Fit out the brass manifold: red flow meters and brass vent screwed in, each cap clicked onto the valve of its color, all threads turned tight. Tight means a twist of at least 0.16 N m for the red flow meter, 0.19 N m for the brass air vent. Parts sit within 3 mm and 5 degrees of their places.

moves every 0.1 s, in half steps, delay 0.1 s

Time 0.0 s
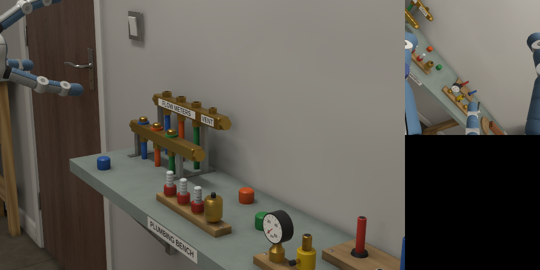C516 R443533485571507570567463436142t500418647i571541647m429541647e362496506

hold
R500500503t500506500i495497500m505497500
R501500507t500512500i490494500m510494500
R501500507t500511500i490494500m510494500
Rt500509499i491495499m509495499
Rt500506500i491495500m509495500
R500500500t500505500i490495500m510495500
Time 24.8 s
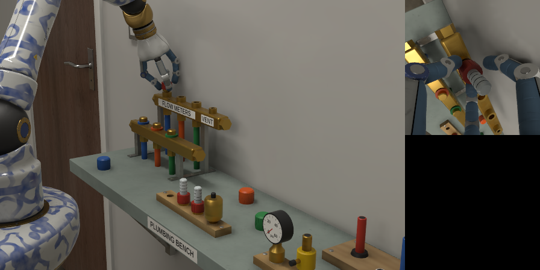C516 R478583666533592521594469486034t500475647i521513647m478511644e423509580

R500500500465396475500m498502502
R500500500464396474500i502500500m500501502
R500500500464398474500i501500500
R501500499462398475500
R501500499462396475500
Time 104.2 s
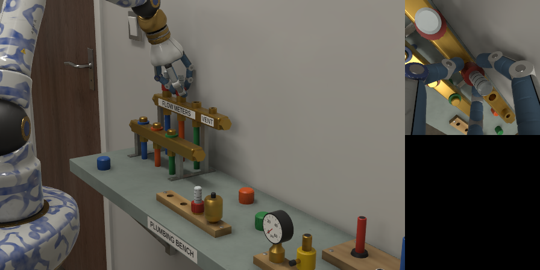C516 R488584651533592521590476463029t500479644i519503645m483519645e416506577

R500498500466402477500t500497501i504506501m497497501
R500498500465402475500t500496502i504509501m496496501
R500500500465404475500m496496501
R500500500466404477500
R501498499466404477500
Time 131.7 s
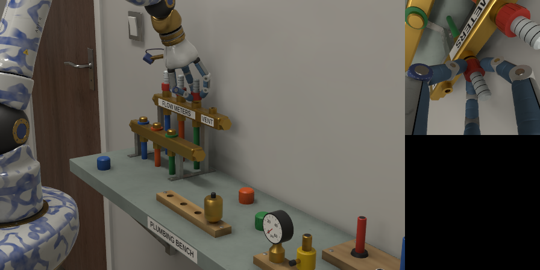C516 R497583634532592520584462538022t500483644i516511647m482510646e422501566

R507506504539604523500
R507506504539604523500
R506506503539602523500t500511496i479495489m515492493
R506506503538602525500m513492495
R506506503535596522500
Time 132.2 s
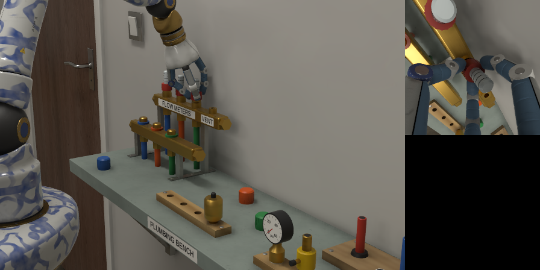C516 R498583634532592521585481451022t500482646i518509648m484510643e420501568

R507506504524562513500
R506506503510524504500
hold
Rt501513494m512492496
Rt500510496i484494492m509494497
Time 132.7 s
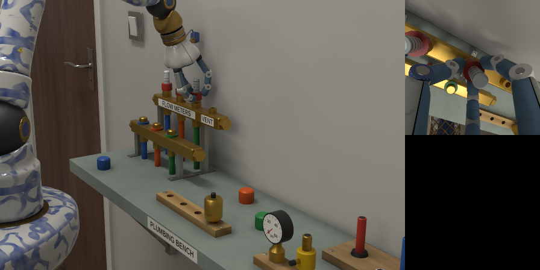C516 R498583634532593520554499416023t500481646i518509648m484510643e418502570

R506504503503498497500t500503499i494499498m503498500
R506502503500494497500t500499500i500501500m500500501
R506502503496482496500t500499500i501501500m499501500
R506502503490466490500t500498500i502501500m499501500
R504502501482440484500t500498500i502501500m499502500
R501502501471416478500t500494499i506503499m497503500
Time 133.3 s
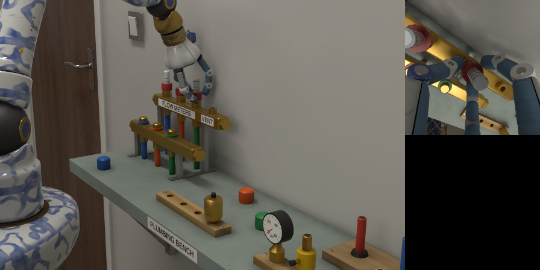C516 R498583634533592521568492427028t500479647i520510648m480511644e418502570

R500500500466404477500t500494499i504503499m494504501
R500498500466404477500m494504502
R501498499466404477500t500499500i500502500m496502502
R500500500466404477500m500500502
R500500500466404477500m502498501
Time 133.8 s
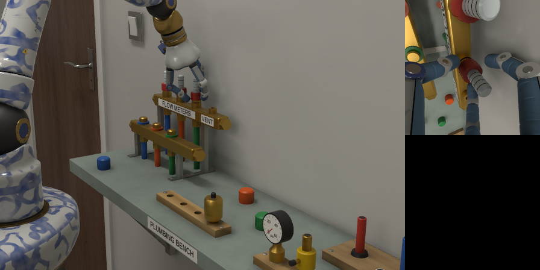C516 R498583634533592521593465509041t500473646i524513647m474516646e422501566

R500498500466404477500
R500498500465404475500
R500500500465404475500
R500500500466404477500
R500500500466404477500
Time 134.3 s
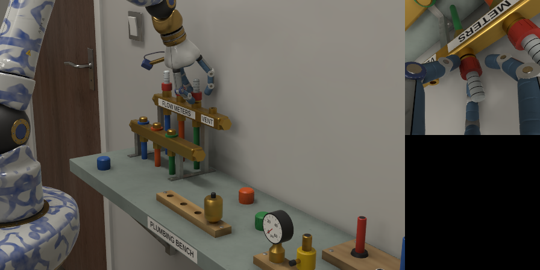C516 R498583635533592521540466585038t500473646i523514647m476514647e425500563

R501500499466404477500
R500500500465404475500
R500500500465406475500
R500500500466406477500
R500498500465404478500
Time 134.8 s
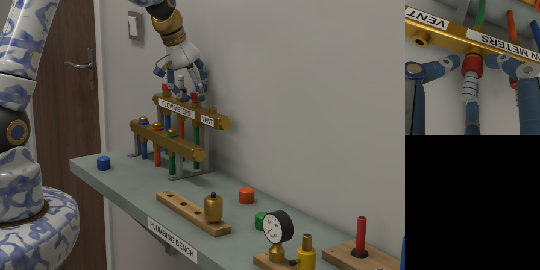C516 R498583635533592521453497588038t500473646i523514647m477513647e428500560

R500498500466404477500
R500500500465404475500
R500500500465404475500
R500500500466404477500
R500500500466404477500
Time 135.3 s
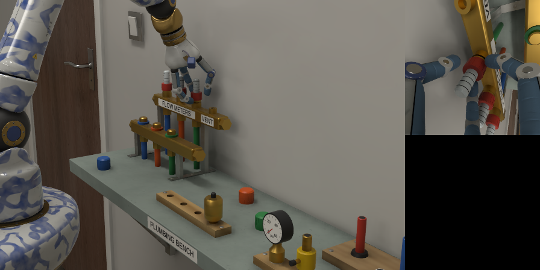C516 R498583635533592521406530516038t500473646i523514647m477513647e431500558

R499500499465404475500
R499500499465404475500
R500500500466404477500
R500500500468412478500
R500500500479444487500
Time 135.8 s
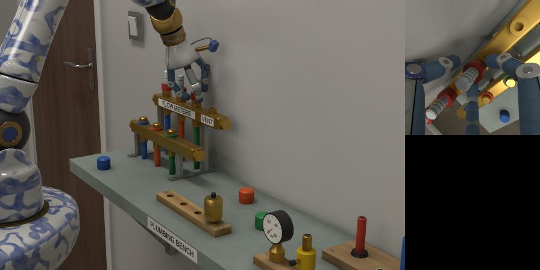C516 R498583634533592521439538431038t500473646i523514647m477513647e434500556

hold
R500500500500496500500
hold
hold
R500500500500502500500t500502501i497498500m503499500
R501502499501504501500t500504501i495497500m505498500
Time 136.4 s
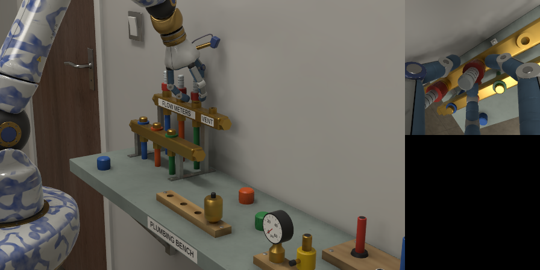C516 R498583635533592522453535419038t500473646i523514647m477513647e436501555

R500504500501508501500t500505500i495497500m505497500
R500502500504512501500t500506500i495497500m505497500
R500500500507520504500t500506500i495497500m500500499
R500500500514536509500t500506500i499499500m499500500
R501500501524564516500t500503499i495498498m504497498
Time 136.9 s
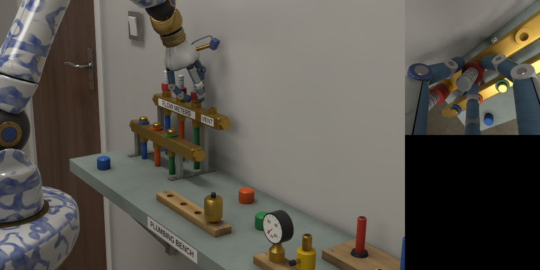C516 R498584634533592521445537425027t500480647i519510648m481512647e435501556

R500500500532588522500t500506497i489496495m510493496
R500500500535600525500t500509495i484494492m514492494
R499500501536602526500t500511494i480494491m516491492
R497500503536604526500t500512494i479494490m517490491
R497500503538604525500i479497491e480498514
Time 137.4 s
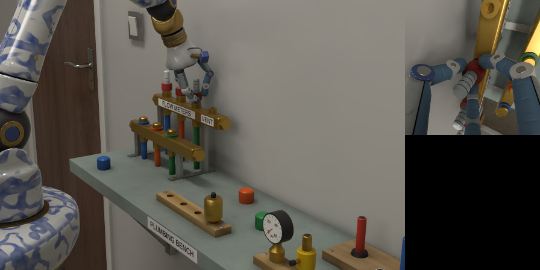C516 R499584634533592521406534496023t500483646i520506646m483511647e433500557

R499500504538602525500
R499500504538602525500i478500493m516489491
R500500506538604525500i478501492
R498500507541604525500t500510495i477502492m517488489
R500502508541604525500
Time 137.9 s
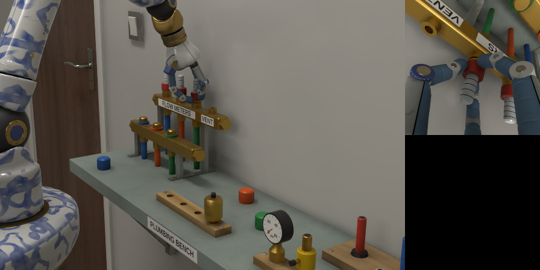C516 R498584633532593520443503582022t500484645i520505645m482511647e429500561

R503502509539602523500
R503500509539602523500t500508497i477503492m518487489
R503502509539604523500
R504502510539602523500i476502491
R507504510539602523500
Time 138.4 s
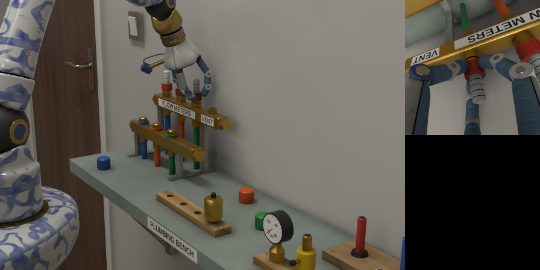C516 R497583633532593520544467583022t500485644i518508647m481510648e425500563

R508504509539604523500
R508506506539604523500t500507498i479498490m521491489
R510506504539604523500
R508506503539604523500
R508506503538604525500
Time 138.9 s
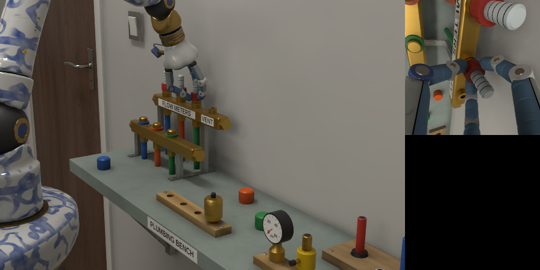C516 R497583634532592520593465509022t500483645i517510648m482509646e422501566

R508508503538604525500e483508520
R506508503538604525500e481508521
R506508503536596523500t501511496i478496489m516492494e483506520
R507508504524562513500e490504513
hold
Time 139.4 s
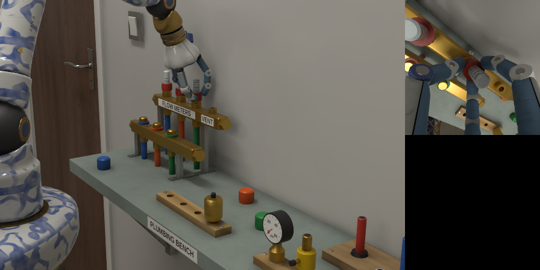C516 R498583634532593520563495422023t500481647i518510648m484509644e418502570

hold
Rt501512494i478495489m515492494
Rt501510495i484495492m511494496
R506506503t500503499i494499498m504498499
R506504503501494499500t500499500i501500500m500500501
R504504504497482494500t500499500i501501500m499501501
R504504504490466490500t500498500i502501500m499501501
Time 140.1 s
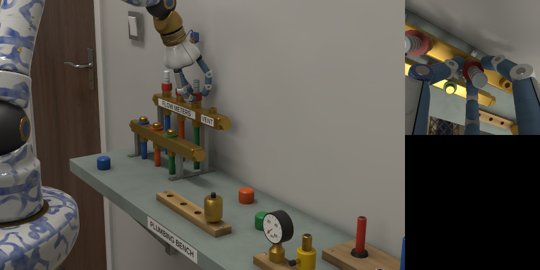C516 R498583634532592521556499417026t500479647i519510648m482510644e417502571

R503502503479440484500t500498500i502502500m499501500
R501500501472416480500t500493500i506503500m496503500
R503500500466404477500i504503499m494505500
R501500499465402475500t500496499m494505501
R500500500466402477500t500500499i501501499m497502501
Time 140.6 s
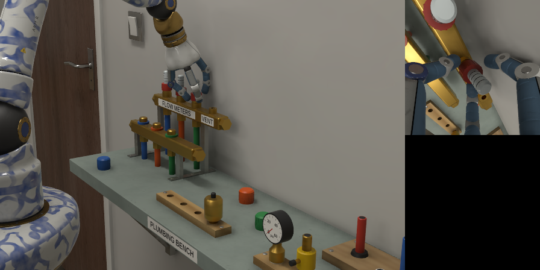C516 R498583634533592521594471481040t500472647i523514647m475515645e421501567

R500498500466404477500m501500502
R500498500466404477500m503498501
R500500500466404477500
R500500500466404477500
R500500500465404475500
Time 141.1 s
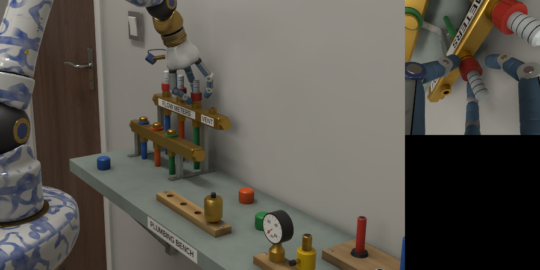C516 R498583634533592522569461561039t500473646i524514646m477514647e424500565

R500498500465404475500
R500500500466404477500
R500500500466404477500
R500500500466404477500
R499500501465404475500m499501500
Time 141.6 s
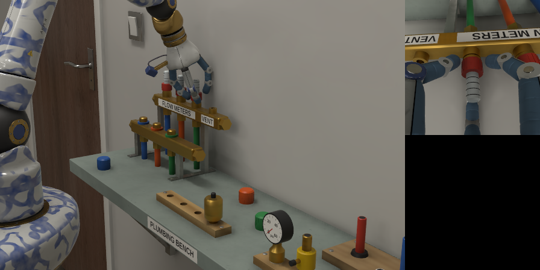C516 R498583634533592522478485596038t500473646i524514646m477513647e428500561

R500500500465406475500
R500500500466406477500
R500498500465404478500
R500500500465404475500
R500500500465404475500
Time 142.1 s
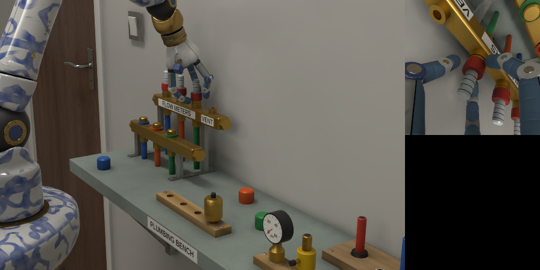C516 R498583635533592521416518551039t500473646i524514646m476514647e430500559

R499500499466404477500
R500500500466404477500
R500500500466404477500
R500500500466404477500
R501500499465404475500
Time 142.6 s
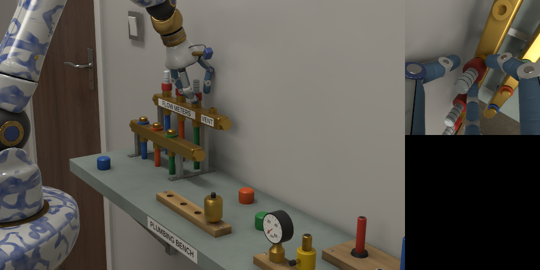C516 R498583635533592522421539452038t500474646i524514646m476514647e434500556

R500500500468412478500
R500500500479444487500
hold
R500498500499496499500
hold
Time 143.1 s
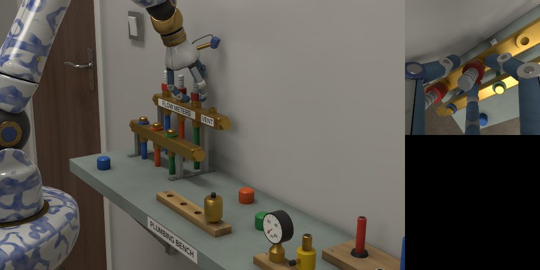C516 R498583634533592521453535419038t500473646i524514646m476514647e436500555

hold
R500502500501502501500t500502500i498499500m503499500
R500504500501504501500t500505500i496498500m504497500
R500504500501508501500m504497500
R500500500504510501500t500505500i496498500m504497500
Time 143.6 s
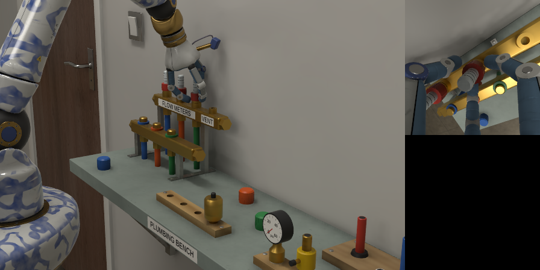C516 R498584634533592521451535420031t500477646i521512646m479512647e436501556

R500500500508522506500t500504500i496497500m501500500
R501500499514536509500t500504500i496497500
R500500500524564516500t500505500i500499500
R500500500532588522500t500504498i493497497m508494496
R500500500535600525500t500510495i485495493m515490493
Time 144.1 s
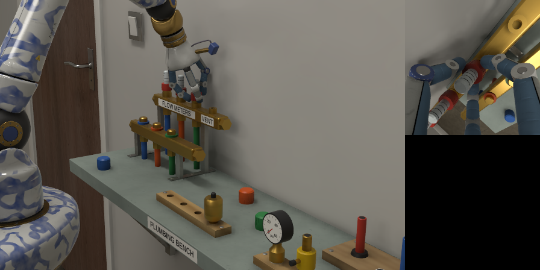C516 R498584634533592522423539450027t500481647i520509647m480512647e434500556

R497500500536602526500t500514492i478492489m520488490
R499500501536604526500i479494490m518489490
R497500503538604525500i479496491
R497500503538602525500t500512494
R499500504538602525500i478499492
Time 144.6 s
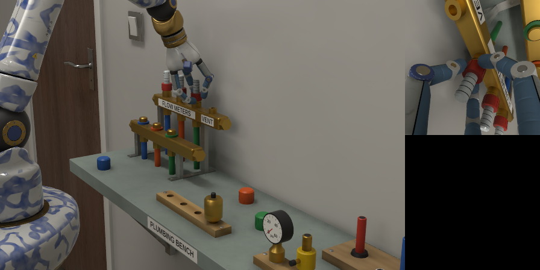C516 R499584634533592520417517554022t500484645i520505645m483511647e431500559

R498500507538604525500i478501492m518488489
R498500507539604523500e480500514
R498500507541602525500i477502492m518487488
R500500508541602525500
R501500510539602523500t500509496i476503491m519487487
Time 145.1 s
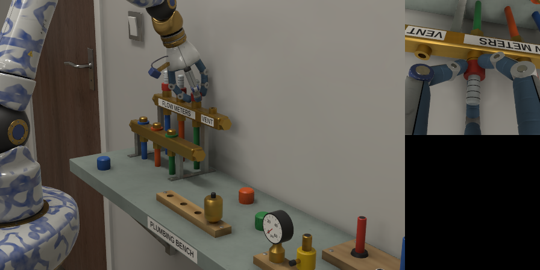C516 R498584633532593520487483598022t500485644i520506645m482511647e427500562

R503500511539604523500
R504502510539604523500i475501490m520487487
R504502510539602523500
R504502510539604523500t501508497i475502489m518485487
R506502509538600522500
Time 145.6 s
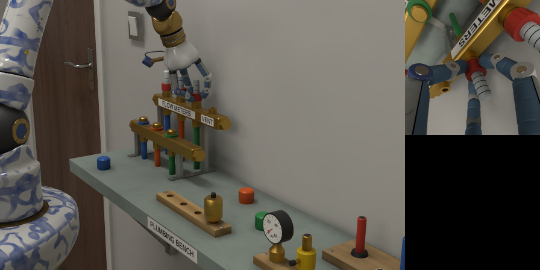C516 R497584633532593520574463556022t500484644i520507646m485513646e424500564

R501502501499496499500t501509497i474504489m515481488
Ri476507491m514478489
hold
hold
R506500497500500500500
Rt501511495i478503490m519479486
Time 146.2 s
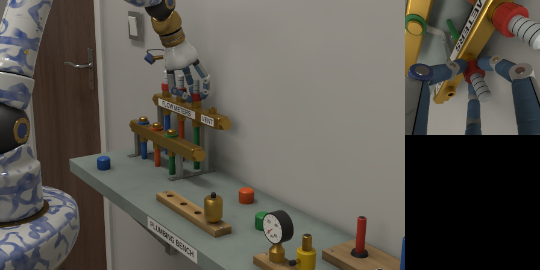C516 R497584634532593520578463550022t500483645i516507645m482514647e423500565

Rt501518490i469498482m527475477
R506502497501502499500t501520489i467497480m529474475
R506502497503506500500t501520490m529473475
R506500497504508501500t501519490m528473476
R506500497506514503500t501519490i467498480
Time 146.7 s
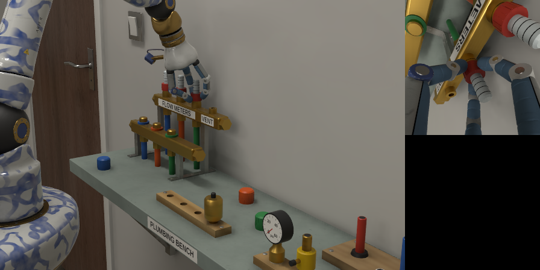C516 R497584634532593520579463548021t500484644i516507645m482513646e423501565

R506500497507522504500
R506500497507522504500t501519490i466499480m527471475
R506500497506518503500
R500500500499494499500t501518490i465502480m525469475
hold
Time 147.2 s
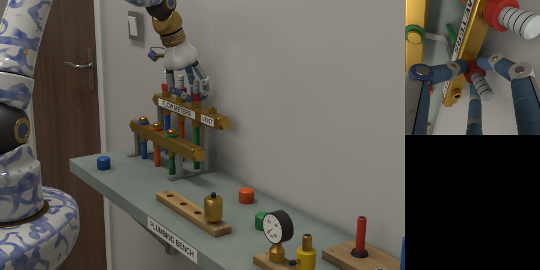C516 R497584634531593519587464534021t500484644i517505645m484515646e423501566

Rt501518491i465503480m525468475
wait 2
R501498499t501511495i477501489m519479486
R501494499t500502499i496500499m503496499
R500482497t500499500i500501500m499500500
R497468497t500499500i501501500m499500500
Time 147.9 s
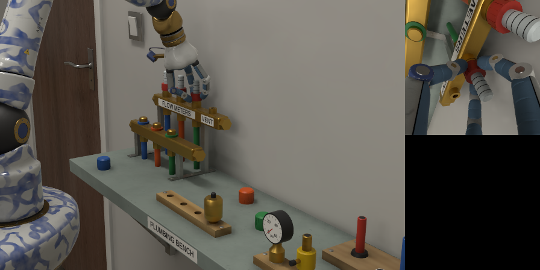C516 R497584634531593519584464540023t500484645i518506646m483515646e423501565

R496446496499496499500t500499499i501502499m499501499
R493436490494486497500t500498500m498502500
R495436469487476496500t500491501i507506501m493502500
R498444443485468493500t500485501i512509501m488504500
R503466422485466493500t500481501i515511501m485505500
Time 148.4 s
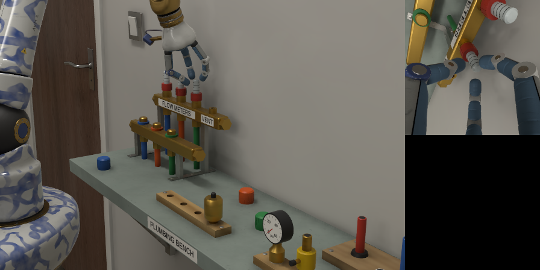C516 R496571631531593518579464549030t500479645i520508645m480517646e421498560

R504490412483466494500t500486501m489503500
R509506408482466495500i506505500
R509512408485464495500
R509516408485464495500
R509518408482466495500t500499500
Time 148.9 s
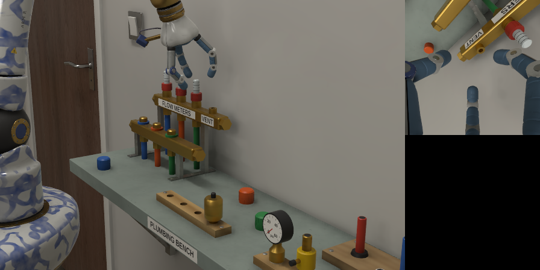C516 R497568608531594516557469576064t500460646i535519646m465520646e417493545

R510520410482466495500
R510522410483466497500i500501500
R509520408485466495500
R510520410485466495500
R510522410483464497500
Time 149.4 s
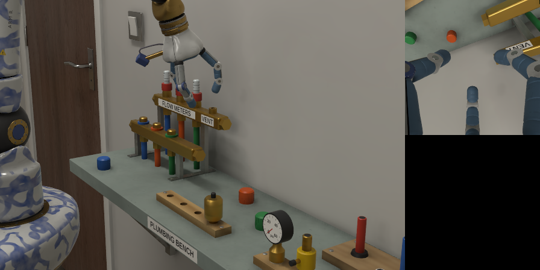C516 R499573584530595512528480594065t500459646i535520646m465520646e413491534

R510524410482464498500
R509528411483464497500
R509530414483466497500
R509536414483466497500
R510540418483464497500
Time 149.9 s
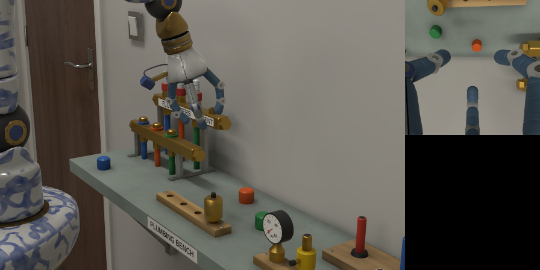C516 R501580559529595508495493600065t500459646i535520646m465520646e411491529

R508550422484464498500
R508556431484464498500
R507558449483464500500
R503554466483466500500
R502544482487472498500
